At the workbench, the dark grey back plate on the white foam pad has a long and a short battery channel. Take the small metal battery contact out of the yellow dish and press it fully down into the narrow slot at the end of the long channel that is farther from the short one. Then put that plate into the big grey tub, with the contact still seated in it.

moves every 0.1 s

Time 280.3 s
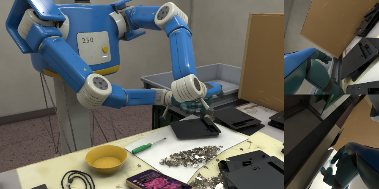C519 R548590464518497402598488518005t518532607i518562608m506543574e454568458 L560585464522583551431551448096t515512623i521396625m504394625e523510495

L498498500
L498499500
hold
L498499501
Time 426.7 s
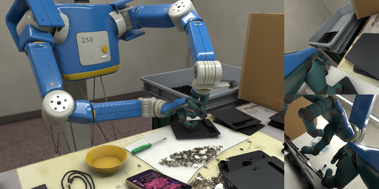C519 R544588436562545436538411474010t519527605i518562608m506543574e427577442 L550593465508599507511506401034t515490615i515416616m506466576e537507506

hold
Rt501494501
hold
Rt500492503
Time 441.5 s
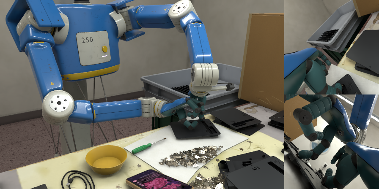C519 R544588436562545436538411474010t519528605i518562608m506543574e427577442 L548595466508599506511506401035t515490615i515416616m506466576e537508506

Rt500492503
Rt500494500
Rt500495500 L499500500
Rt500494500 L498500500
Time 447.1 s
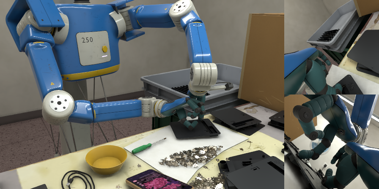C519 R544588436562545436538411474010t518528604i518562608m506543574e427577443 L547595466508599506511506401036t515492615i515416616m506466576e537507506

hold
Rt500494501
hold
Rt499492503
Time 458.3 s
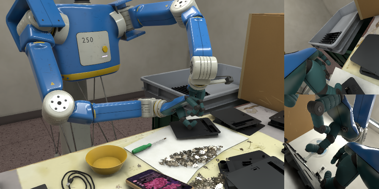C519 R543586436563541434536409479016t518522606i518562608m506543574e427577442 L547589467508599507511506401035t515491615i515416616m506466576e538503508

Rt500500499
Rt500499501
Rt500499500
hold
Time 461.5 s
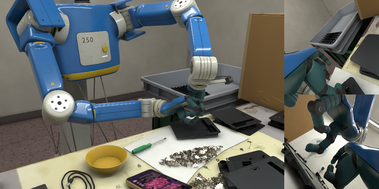C519 R543586436563540433536409479000t520538603i518562608m506538574e427577442 L547589467508599507511506401035t515491615i515416616m506466576e538503508

Rm500498499
Rm500498500
hold
hold
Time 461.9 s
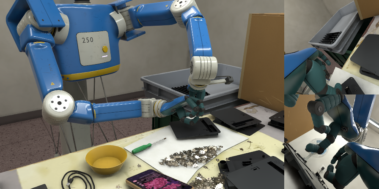C519 R543586436563540433536409479000t520538603i518562608m506536574e427577442 L547589467508599507511506401035t515491615i515416616m506466576e538503508

Rm500499501
hold
L501501500
Rm500499501 L503504500
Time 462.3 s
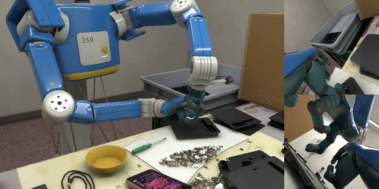C519 R543586436563540433536409479000t520538603i518562608m506535575e427577442 L547590467508599507511506401035t515491615i515416616m506466576e538503508

L504505500
L504504500
L503503500
L501502501
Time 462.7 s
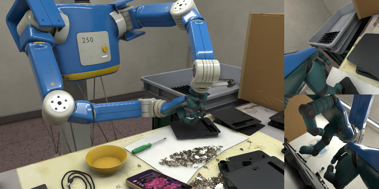C519 R543586436563540433536409479000t520538603i518562608m506534576e427577442 L549592466508599507511506401035t515491615i515416616m506466576e538506507

L500502501
hold
L499500500
hold
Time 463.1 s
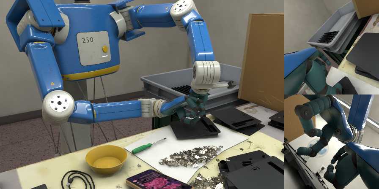C519 R543586436563540433536409479000t520538603i518562608m506534576e427577442 L549593466508599507511506401035t515491615i515416616m506466576e538506507

hold
hold
hold
hold
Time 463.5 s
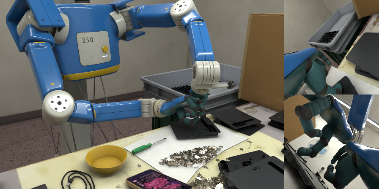C519 R543586436563540433536409479000t520538603i518562608m506534576e427577442 L549593466508599507511506401035t515491615i515416616m506466576e538506507

hold
hold
hold
hold
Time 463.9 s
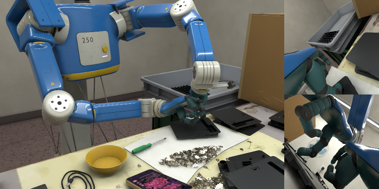C519 R543586436563540433536409479000t520538603i518562608m506534576e427577442 L549593466508599507511506401035t515491615i515416616m506466576e538506507

hold
hold
hold
hold
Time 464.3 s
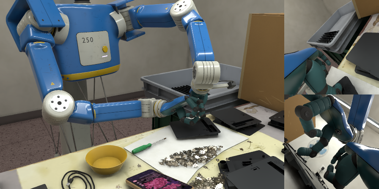C519 R543586436563540433536409479000t520538603i518562608m506534576e427577442 L549593466508599507511506401035t515491615i515416616m506466576e538506507

hold
hold
hold
hold
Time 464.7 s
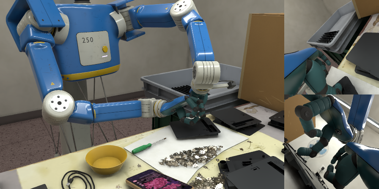C519 R543586436563540433536409479000t520538603i518562608m506534576e427577442 L549593466508599507511506401035t515491615i515416616m506466576e538506507

hold
hold
hold
hold
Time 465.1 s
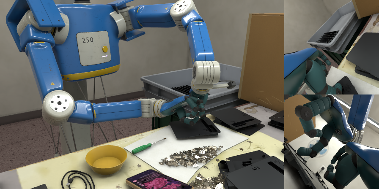C519 R543586436563540433536409479000t520538603i518562608m506534576e427577442 L549593466508599507511506401035t515491615i515416616m506466576e538506507

hold
R500501500502500501500e502498498
R500505499504500502500
R501506499505500502500
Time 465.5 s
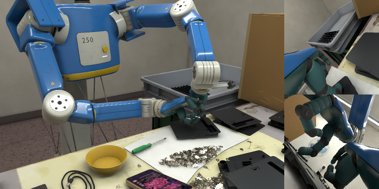C519 R544587436562543435537410476000t520538603i518562608m506534576e427577442 L549593466508599507511506401035t515491615i515416616m506466576e538506507

R501506499505500502500
R500504499
R499502499502499501500
R500501500502499501500
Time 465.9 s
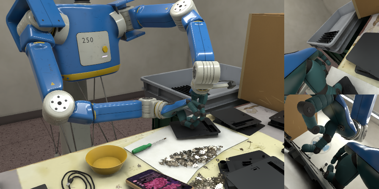C519 R544590435562547437539412472000t520538603i518562608m506534576e427577442 L549593466508599507511506401035t515491615i515416616m506466576e538506507

R500501500
hold
hold
hold
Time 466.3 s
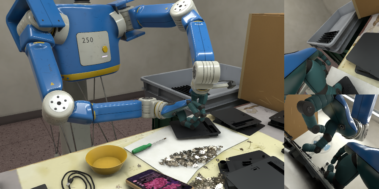C519 R544590435562549438540413471000t520539603i518562608m506534576e427577442 L549593466508599507511506401035t515491615i515416616m506466576e538506507

hold
hold
hold
hold
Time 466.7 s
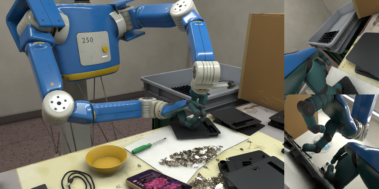C519 R544590435562549438540413471000t520539603i518562608m506534576e427577442 L549593466508599507511506401035t515491615i515416616m506466576e538506507

hold
hold
hold
hold
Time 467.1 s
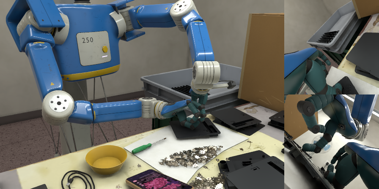C519 R544590435561549438540413471000t520539603i518562608m506534576e427577442 L549593466508599507511506401035t515491615i515416616m506466576e538506507

hold
hold
hold
hold
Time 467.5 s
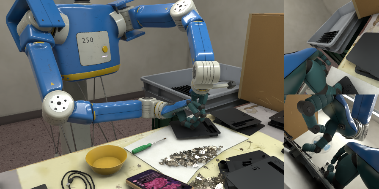C519 R544590435562549438540413471000t520539603i518562608m506534576e427577442 L549593466508599507511506401035t515491615i515416616m506466576e538506507

hold
hold
hold
hold
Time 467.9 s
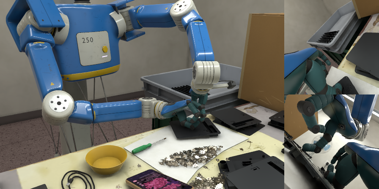C519 R544590435562549438540413471000t520539603i518562608m506534576e427577442 L549593466508599507511506401035t515491615i515416616m506466576e538506507

hold
hold
hold
hold
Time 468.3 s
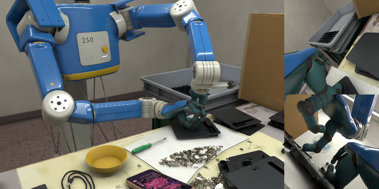C519 R544590435562549438540413471000t520539603i518562608m506534576e427577442 L549593466508599507511506401035t515491615i515416616m506466576e538506507

L500499501
hold
L500500502
hold
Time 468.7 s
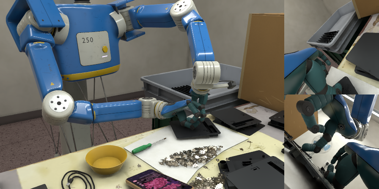C519 R544590435562549438540413471000t520539603i518562608m506534576e427577442 L549593467508599507511506401035t515491615i515416616m506466576e538506507

L499500501
hold
L499500500
hold
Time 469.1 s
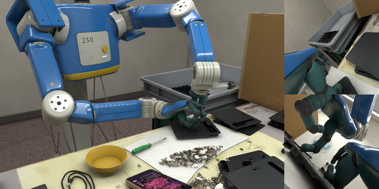C519 R544590435562549438540413471000t520539603i518562608m506534576e427577442 L549594467508599507511506401035t515490615i515416616m506466576e538507507

hold
hold
hold
hold
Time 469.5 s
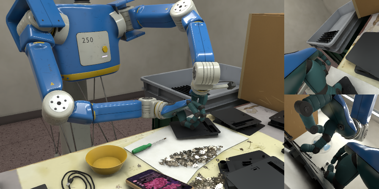C519 R544590435562549438540413471000t520539603i518562608m506534576e427577442 L549594467508599506511506401034t515490615i515416616m506466576e538507507

hold
hold
hold
hold
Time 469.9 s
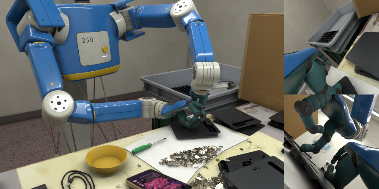C519 R544590435562549438540413471000t520539603i518562608m506534576e427577442 L549594467508599506511506401034t515490615i515416616m506466576e538507507

hold
hold
hold
hold
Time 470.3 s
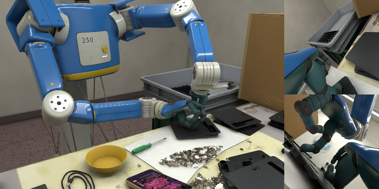C519 R544590435562549438540413471000t520539603i518562608m506534576e427577442 L549594467508599506511506401034t515490615i515416616m506466576e538507507

hold
hold
hold
hold
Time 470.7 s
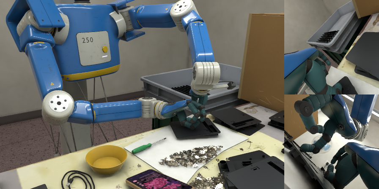C519 R544590435562549438540413471000t520539603i518562608m506534576e427577442 L549594467508599506511506401034t515490615i515416616m506466576e538507507

hold
hold
hold
hold
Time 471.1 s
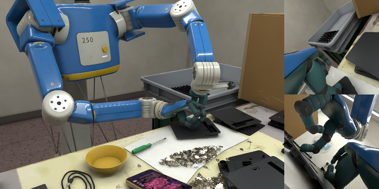C519 R544590435562549438540413471000t520539603i518562608m506534576e427577442 L549594467508599506511506401034t515490615i515416616m506466576e538507507

hold
hold
L500500501
hold
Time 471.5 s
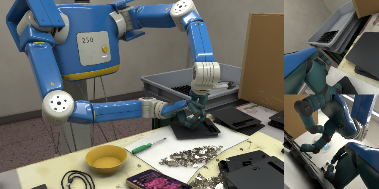C519 R544590435562549438540413471000t520539603i518562608m506534576e427577442 L549594467508599506511506401034t515490615i515416616m506466576e538507507

L500501501
L499502500
hold
L500502500
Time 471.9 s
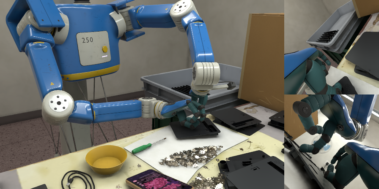C519 R544590435562549438540413471000t520539603i518562608m506534576e427577442 L549594467508599506511505401033t515489614i515416616m506466576e538507507

hold
hold
hold
hold
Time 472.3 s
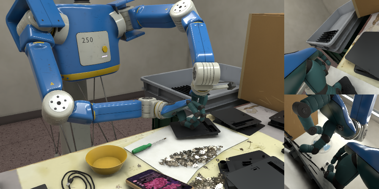C519 R544590435562549438540413471000t520539603i518562608m506534576e427577442 L549594466508599506511505401033t515489614i515416616m506466576e538507507

hold
hold
hold
hold
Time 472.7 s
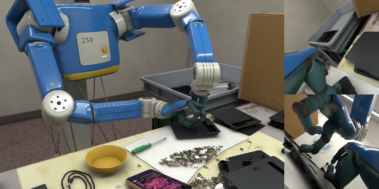C519 R544590435562549438540413471000t520539603i518562608m506534576e427577442 L549594466508600506511505401033t515489614i515416616m506466576e538507507

hold
hold
hold
hold
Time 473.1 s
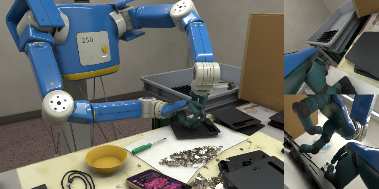C519 R544590435562549438540413471000t520539603i518562608m506534576e427577442 L549594466508600506511505401033t515489614i515416616m506466576e538507507

hold
hold
hold
hold
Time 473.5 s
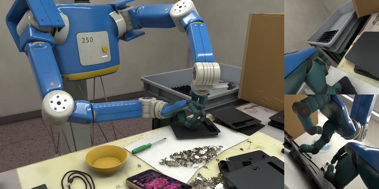C519 R544590435562549438540413471000t520539603i518562608m506534576e427577442 L549594466508600506511505401033t515489614i515416616m506466576e538507507

hold
hold
hold
hold
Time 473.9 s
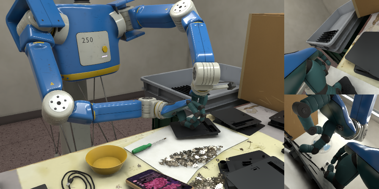C519 R544590435562549438540413471000t520539603i518562608m506534576e427577442 L549594466508600506511505401033t515489614i515416616m506466576e538507507

hold
hold
hold
L499500501
